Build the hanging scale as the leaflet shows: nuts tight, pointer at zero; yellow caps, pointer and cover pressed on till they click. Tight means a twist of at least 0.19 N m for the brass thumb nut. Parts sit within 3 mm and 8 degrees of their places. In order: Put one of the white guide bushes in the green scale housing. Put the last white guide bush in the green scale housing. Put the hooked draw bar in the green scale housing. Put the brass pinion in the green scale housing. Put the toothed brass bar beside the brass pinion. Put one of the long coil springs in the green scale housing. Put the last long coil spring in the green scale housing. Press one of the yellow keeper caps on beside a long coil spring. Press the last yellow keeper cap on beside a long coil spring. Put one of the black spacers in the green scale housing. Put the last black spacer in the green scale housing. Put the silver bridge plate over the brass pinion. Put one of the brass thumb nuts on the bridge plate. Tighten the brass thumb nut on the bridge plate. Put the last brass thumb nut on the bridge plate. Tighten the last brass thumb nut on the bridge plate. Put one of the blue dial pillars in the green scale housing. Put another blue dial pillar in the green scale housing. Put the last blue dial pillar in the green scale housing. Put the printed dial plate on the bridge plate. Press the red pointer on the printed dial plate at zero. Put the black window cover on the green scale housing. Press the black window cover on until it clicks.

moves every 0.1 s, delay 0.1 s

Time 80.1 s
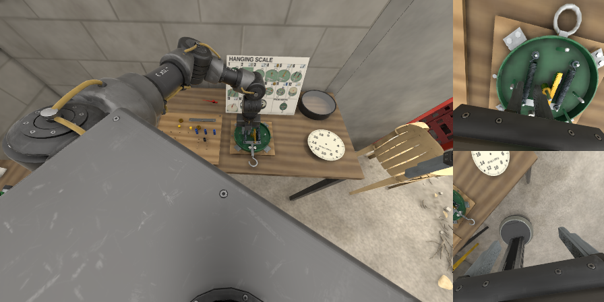C563 R616580273500600500582500443110e626480217 L528668369500600500600500494020e475570368 E534563

L461480506
L447491508
L442497510
L441500510
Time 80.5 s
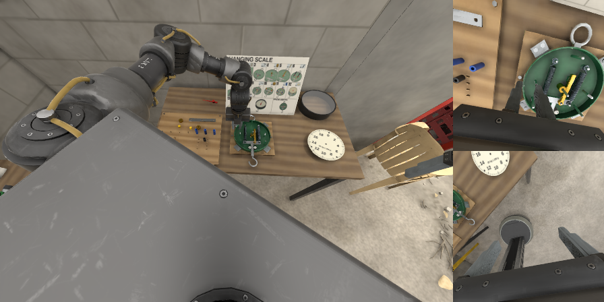C563 R616580273500600500582500443110e626480217 L512661372500600501600500494024e461564372 E534563

L441500510
L443500509e448492497
L442500509e448491494
L443500509e450493491
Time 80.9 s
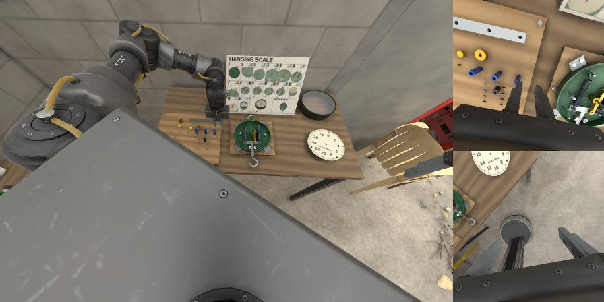C563 R616580273500600500582500443110e626480217 L488661376500600501600500494024e438562372 E534563

L442500510e449493488
L443500510e453493486
L442500510
L442500509
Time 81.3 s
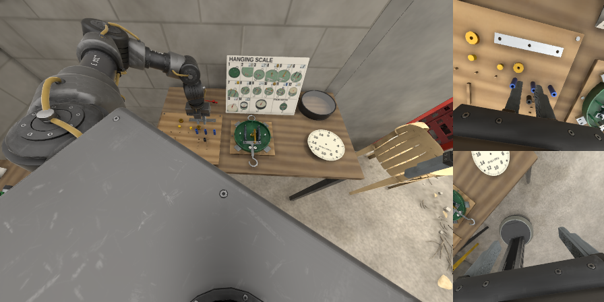C563 R616580273500600500582500443110e626480217 L466662380500600500600500494024e419559368 E534563

L442501509
L444504509
L447510509
L460520506
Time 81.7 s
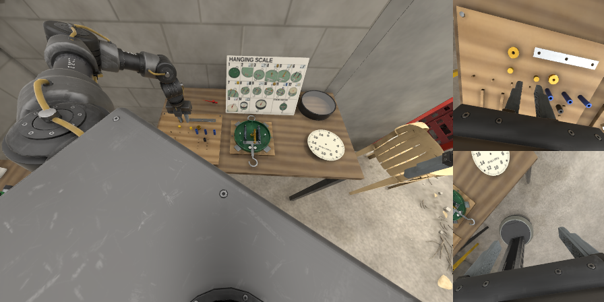C563 R616580273500600500582500443110e626480217 L442663384500600500600500494024e401557360 E534563

L476528504
L491524502
L498514501
hold
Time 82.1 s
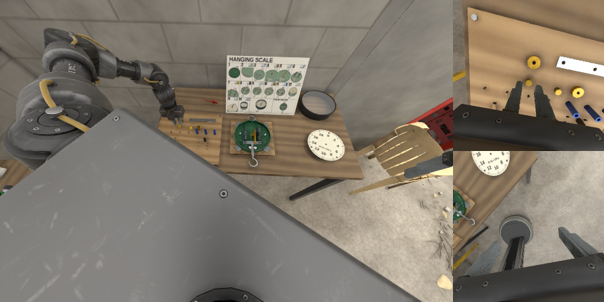C563 R616580273500600500582500443110e626480217 L434672385500600500600500494024e398560357 E534563

hold
hold
hold
hold
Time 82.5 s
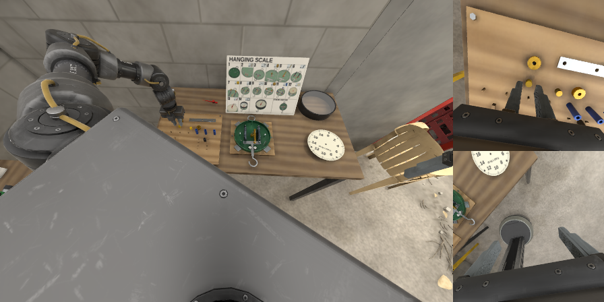C563 R616580273500600500582500443110e626480217 L433673385500600501600500494024e399560358 E534563

L501509500
L500516499499500500476
L500514498
hold
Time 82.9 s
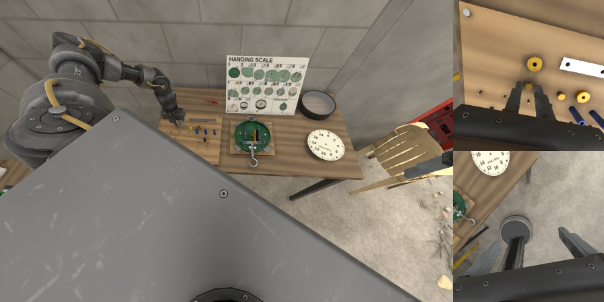C563 R616580273500600500582500443110e626480217 L433677385500600500600500494024e400562358 E534563

L500500500
hold
hold
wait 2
L500494500
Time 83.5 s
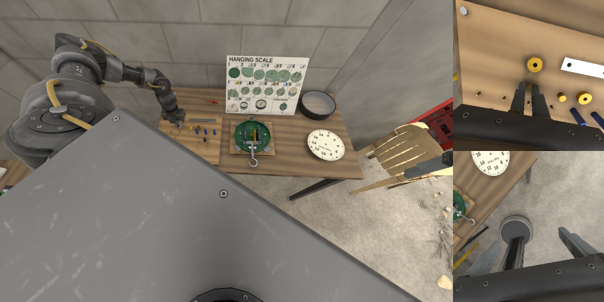C563 R616580273500600500582500443110e626480217 L434677385500600500600500494013e400563358 E534563

L500487500e495490499
L502475500e492485498
L508467499500499500500e494483499
L525467499e503486504
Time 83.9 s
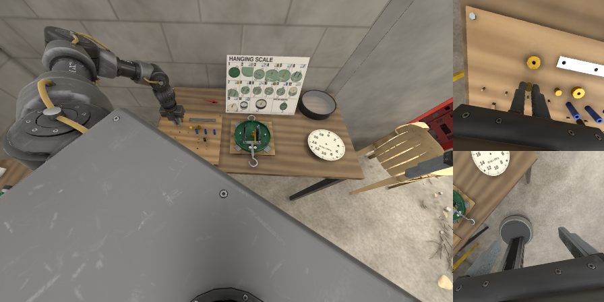C563 R616579273500600500582500443110e626480217 L434670385500600500600500494013e399559358 E534563

L541474499500498501500
L554486499500498501500
L559494500500497500500
L561500499
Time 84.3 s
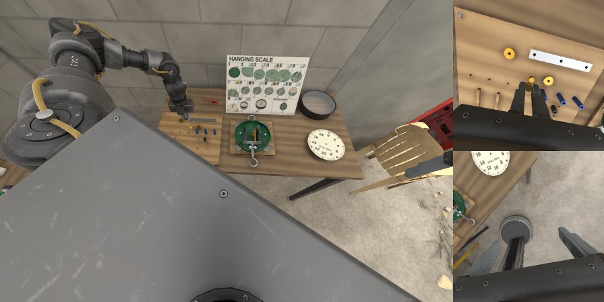C563 R616579273500600500582500443110e626480217 L451661385500600500600500497013e404556362 E534563

L560500498499498500500
L560500498500498500500
L560500498500497500500
L561500499500497500500
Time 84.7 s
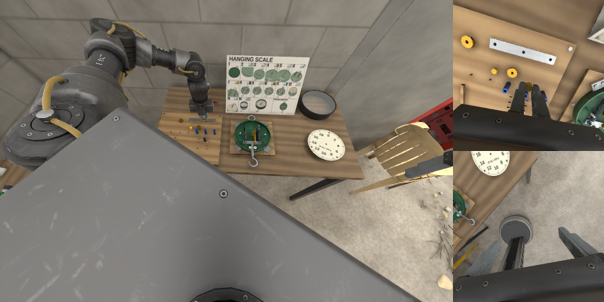C563 R616579273500600500582500443110e626480217 L475661384500600500600500500013e423559369 E534563

L560500499500497500500e554504508
L561499499e556504505
L560499499501498500500e557503502
L559500498500497500500
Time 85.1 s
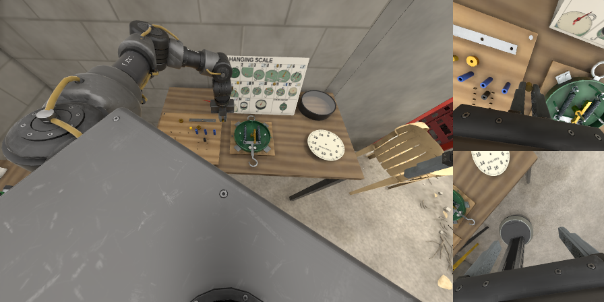C563 R616580273500600500582500443110e626480217 L500661384500600500600500504013e445562373 E534563

L560500499500497500500
L560499499500497500500
L559500499501498500500
L559501498501498499500
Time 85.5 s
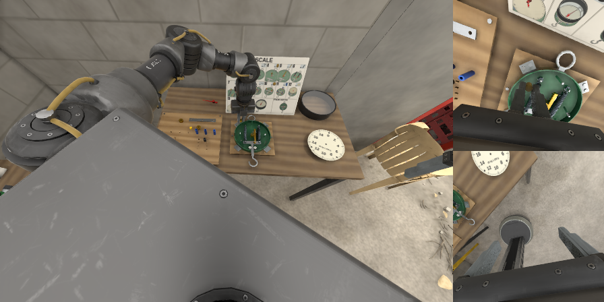C563 R616580273500600500582500443110e626480217 L524661383499600499600501508013e469564371 E534563

L558503498501498499500
L547511499501498500500
L533518499
L517517500
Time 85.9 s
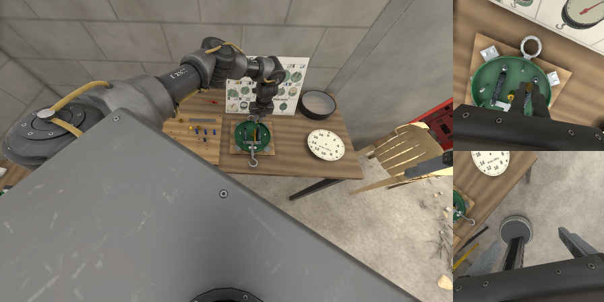C563 R616580273500600500582500443110e626480217 L545664383500600500599500511013e493567361 E534563

L505511501
L499505501500499499500
hold
hold
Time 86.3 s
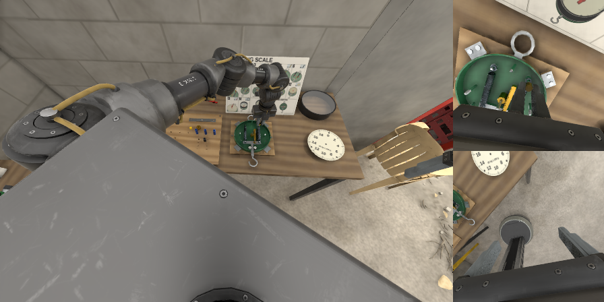C563 R616580273500600500582500443110e626480217 L548668382500600500599500511013e500571356 E534563

L500500500
hold
hold
L500502500
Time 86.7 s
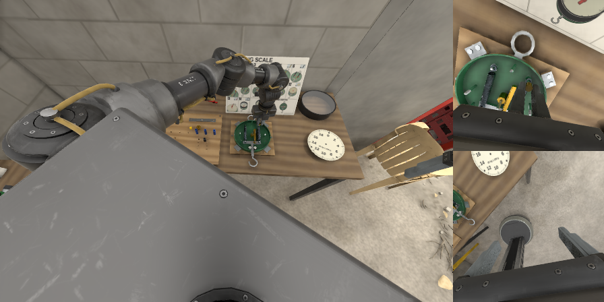C563 R616580273500600500582500443110e626480217 L548668383500600500599500512013e500571356 E534563

L500504500
L500505500
L500504500
L500503500
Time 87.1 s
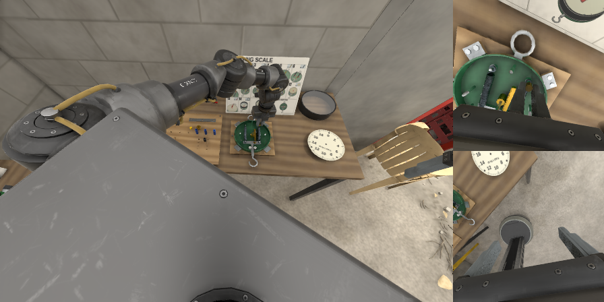C563 R616580273500600500582500443110e626480217 L548670382500600500599500511013e501572355 E534563

L500504501
L500505501
L499507500
hold
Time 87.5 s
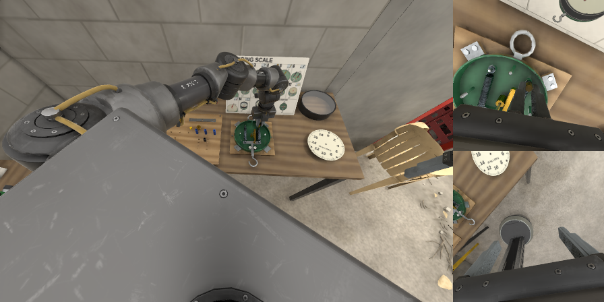C563 R616580273500600500582500443110e626480217 L548671383500600500599500512013e502573354 E534563

hold
hold
hold
L500503500
L500504500
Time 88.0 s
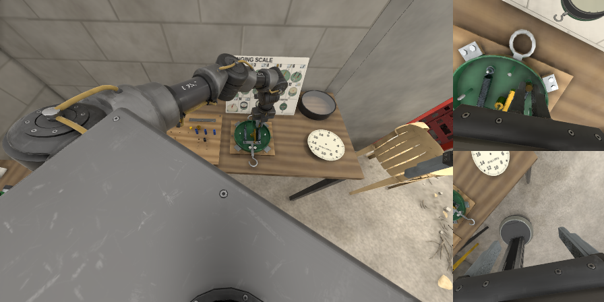C563 R616580273500600500582500443110e626480217 L548672383500600500599500512013e502574354 E534563

L500506500
L500507500
hold
hold
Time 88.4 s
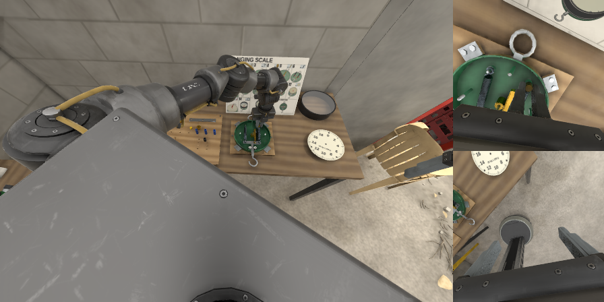C563 R616580273500600500582500443110e626480218 L548673383500600500599500512013e503574354 E534563

hold
L500502500
L500499500
L501498500
hold
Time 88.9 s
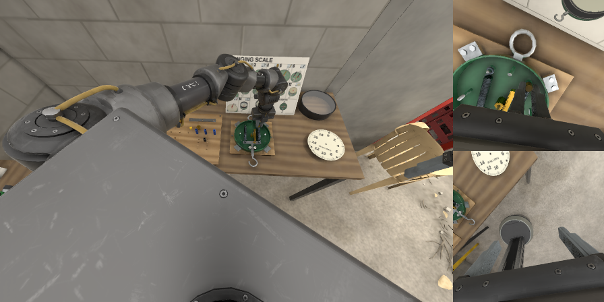C563 R616580273500600500582500443110e626480217 L547672382500600500599500511013e502574354 E534563

hold
hold
hold
L501498500500500500510
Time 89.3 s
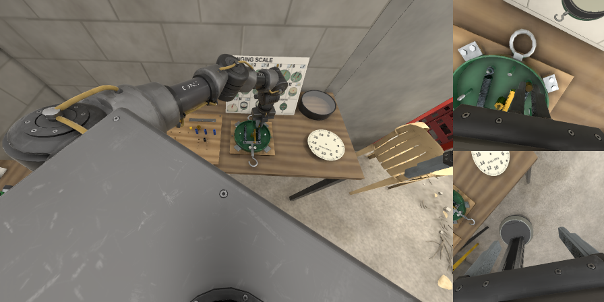C563 R616580273500600500582500443110e626480217 L548672383500600500599500512013e502574354 E534563

L501498500500500500505
hold
L500498500
L499498500
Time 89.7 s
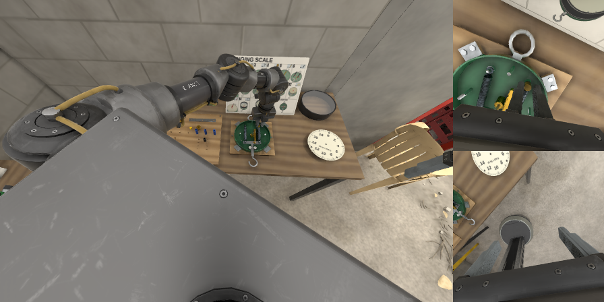C563 R616580273500600500582500443110e626480217 L548672383500600500599500511018e503574353 E534563

L499496500
L491488500
L476476500
L460474501500500500506
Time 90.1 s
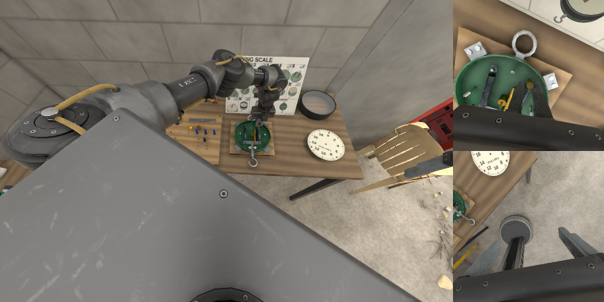C563 R616580273500600500582500443110e625480217 L545669383500600500599500512018e499572356 E534563

L447483500e437484532
L439495499e436491525
L438500499
L438500499
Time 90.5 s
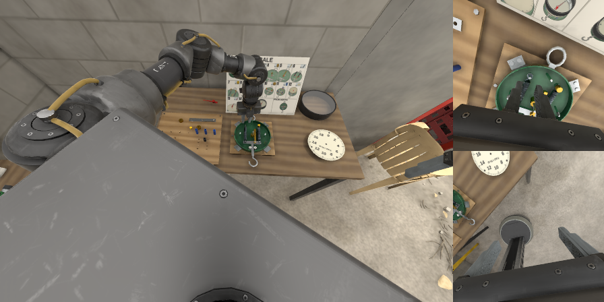C563 R616579273500600500582500443110e626480217 L525662383500600501599500511024e476565369 E534563

L439500499
L440500499
L439501499
L439500499
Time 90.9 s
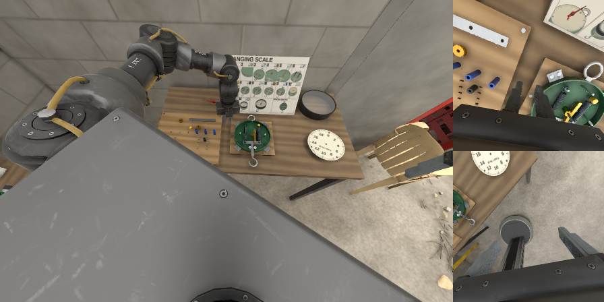C563 R616579273500600500582500443110e626480217 L500662382500600500599500511024e451564372 E534563

L440500499
L440500500e447491491
L440500500e448490488
L440501499e450492485
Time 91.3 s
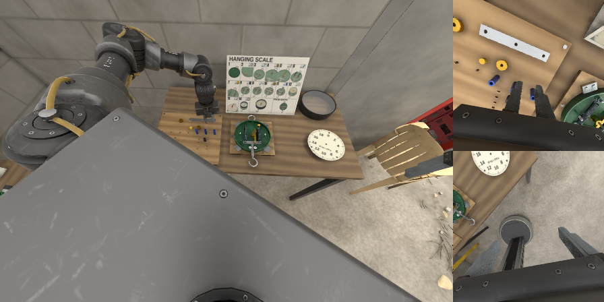C563 R616580273500600500582500443110e626480217 L476663382500600500599500511024e428562370 E534563

L440504499e451494482
L448512499
L463523499
L480525500
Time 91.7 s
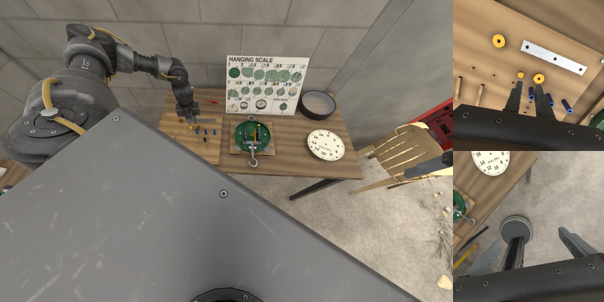C563 R616580273500600500582500443110e626480217 L454666382500600500599500511024e410560364 E534563

L493518500
L500509500
hold
hold
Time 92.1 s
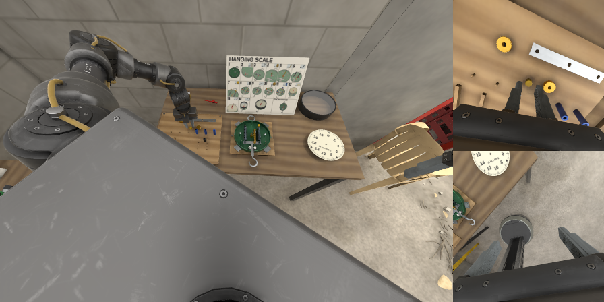C563 R616580273500600500582500443110e626480217 L450673382500600500599500511024e408563362 E534563

hold
hold
L500508501
L500516501500500500476
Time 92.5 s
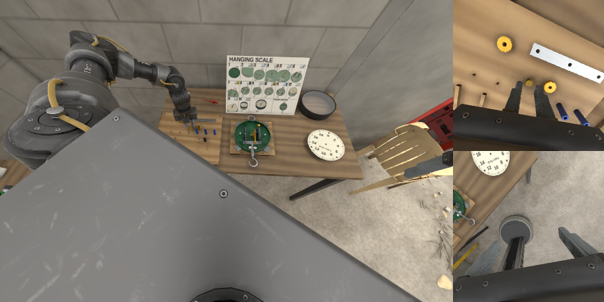C563 R616580273500600500582500443110e626480217 L450673382500600500599500511024e408563362 E534563

L500514500
hold
hold
hold
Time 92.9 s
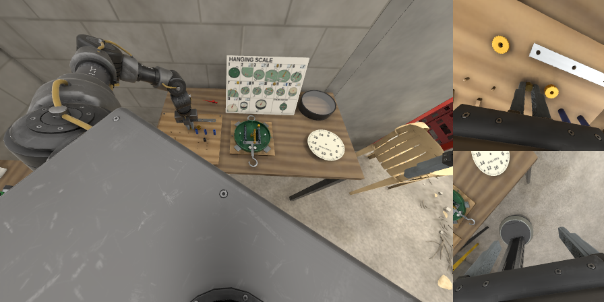C563 R616580273500600500582500443110e626480217 L450677382500600500599500511013e410566363 E534563

hold
L500494500
L501487500
L505476500
L513469500
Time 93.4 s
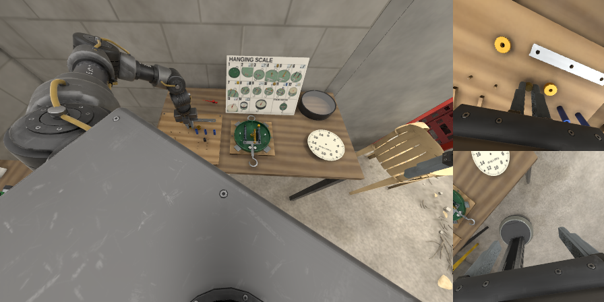C563 R616580273500600500582500443110e626480217 L451674382500600500599500511013e409565362 E534563

L530472501
L546483501e531496515
L556492502e544501518
L559497502e550504517
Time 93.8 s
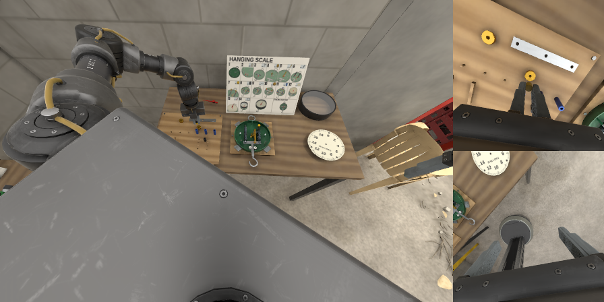C563 R616580273500600500582500443110e626480217 L464664383500600500599500511013e414561366 E534563

L558500501e552506514
L558500501
L558499501
L557499501
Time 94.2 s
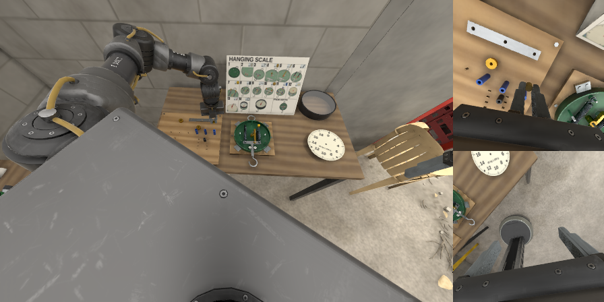C563 R616580273500600500582500443110e626480217 L487664383500600500599500511013e434563371 E534563

L557500501
L557500502
L558500501
L556501501
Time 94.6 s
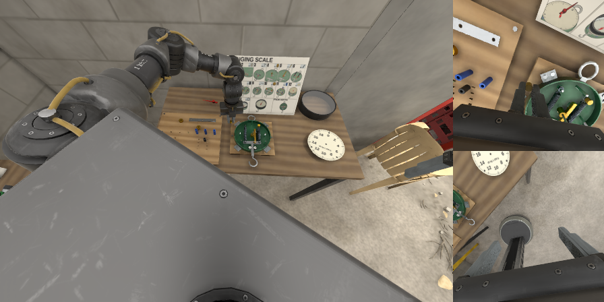C563 R616580273500600500582500443110e626480217 L510664384500600499599500511013e456565372 E534563

L548505500
L536509500
L519510500
L507508501
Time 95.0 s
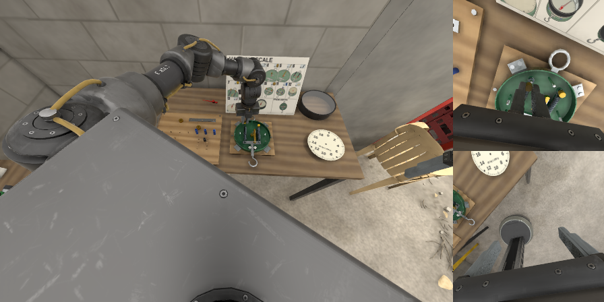C563 R616580273500600500582500443110e625480217 L528666384500600500599501511013e476568368 E534563

L500505501
hold
hold
hold
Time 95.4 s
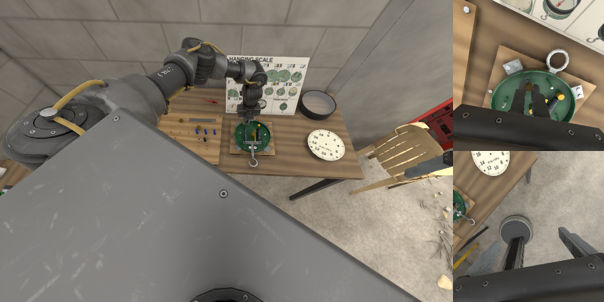C563 R616580273500600500582500443110e626480217 L529668384500600500599500511013e479570367 E534563

L500502499
L499503499
L499504499
L499503500
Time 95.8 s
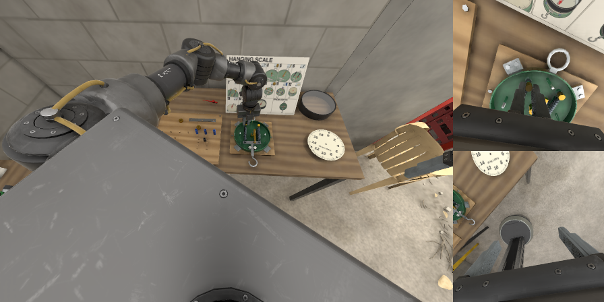C563 R616580273500600500582500443110e626480217 L529669384500600500599500511013e478570367 E534563

L500504500
L500504500
L500505500
L500506500
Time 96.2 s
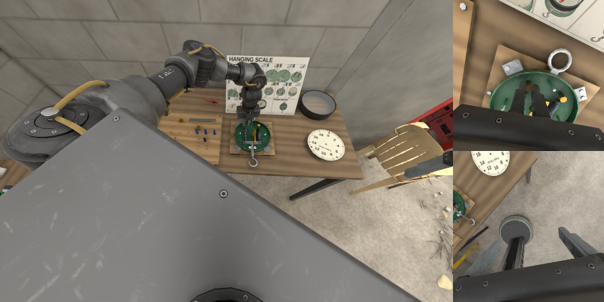C563 R616580273500600500582500443110e626480217 L529671384500600500599500511013e479571366 E534563

L500505500
hold
hold
L500503500
L500505500
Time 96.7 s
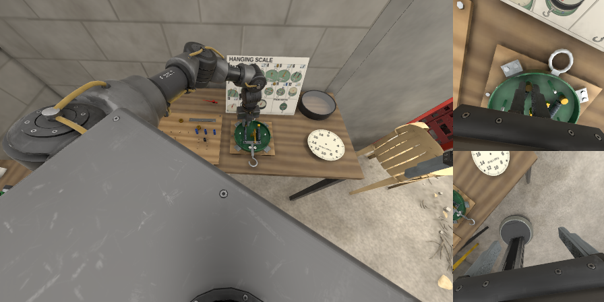C563 R616580273500600500582500443110e626480217 L529672384500600500599500511013e479572366 E534563

L500506500
L500507500
hold
hold
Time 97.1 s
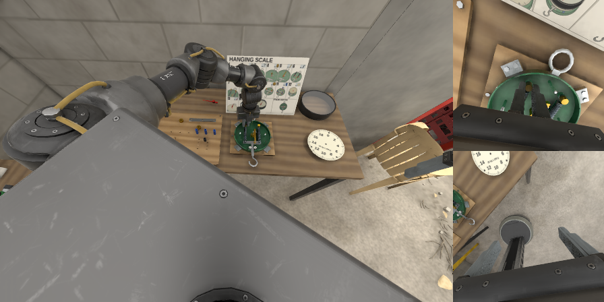C563 R616580273500600500582500443110e626480218 L529672384500600500599500511013e480573366 E534563

hold
L500502500
L500499500
L500498500
hold
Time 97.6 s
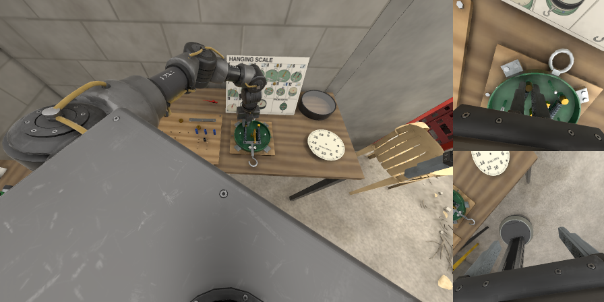C563 R616580273500600500582500443110e626480217 L528672383500600500599500511013e479572366 E534563

hold
L500498500500500500510
L500498500500500500505
hold
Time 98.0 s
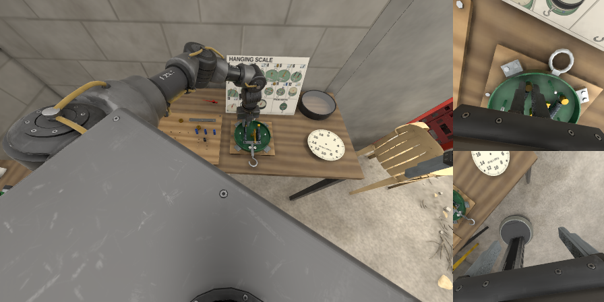C563 R616580273500600500582500443110e626480217 L529672384500600500599500511013e479572366 E534563

hold
hold
L500498500
L498493499
L486481495500498500500
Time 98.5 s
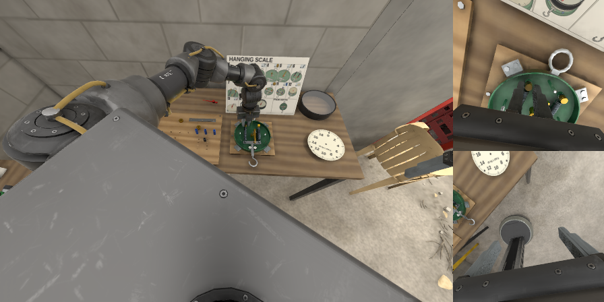C563 R616580273500600500582500443110e626480217 L529671384500600500599500511018e479572366 E534563

L471473489500495500508e460482515
L456478484500492500500e448484515
L447490480500491500500
L443498479500490500500
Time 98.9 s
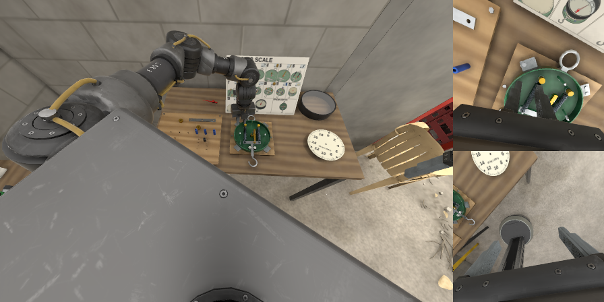C563 R616580273500600500582500443110e626480217 L519663380500600500598500517026e466566371 E534563

L443500478499490500500
L444501478499490500500
L443501478499490500500
L445502479499490500500
